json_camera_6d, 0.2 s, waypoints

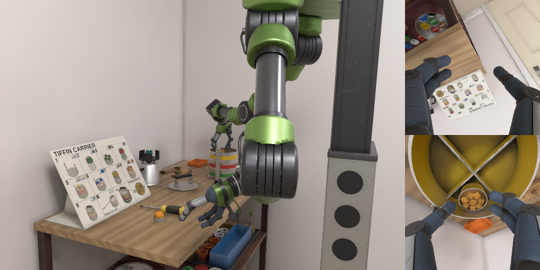R 103 68 1946, -11 94 32, -88 6 -47, 51, tips 0 -35 145, 12 34 147, -12 34 147. L -23 238 1004, -66 67 33, -65 -31 -69, 66, tips 0 42 146, 12 -41 147, -12 -40 147. Base. Camera 1342, 2 -99 -15
{"right": {"position": [0.103, 0.068, 1.946], "rotation": [0.459, 0.333, -0.824, -0.882, 0.057, -0.468], "gripper": 0.051, "thumb": [0.000, -0.035, 0.145], "index": [0.012, 0.034, 0.147], "middle": [-0.012, 0.034, 0.147]}, "left": {"position": [-0.023, 0.238, 1.004], "rotation": [0.359, 0.677, -0.642, -0.655, -0.307, -0.690], "gripper": 0.066, "thumb": [0.000, 0.042, 0.146], "index": [0.012, -0.041, 0.147], "middle": [-0.012, -0.040, 0.147]}, "base": [0.000, 0.000, 0.000]}

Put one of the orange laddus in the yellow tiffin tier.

{"right": {"position": [0.093, 0.044, 1.932], "rotation": [0.486, 0.321, -0.813, -0.867, 0.059, -0.495], "gripper": 0.051, "thumb": [0.000, -0.035, 0.145], "index": [0.012, 0.033, 0.147], "middle": [-0.012, 0.034, 0.147]}, "left": {"position": [-0.023, 0.238, 1.004], "rotation": [0.359, 0.678, -0.641, -0.655, -0.306, -0.691], "gripper": 0.066, "thumb": [0.000, 0.042, 0.146], "index": [0.012, -0.041, 0.147], "middle": [-0.012, -0.041, 0.147]}, "base": [0.000, 0.000, 0.000]}
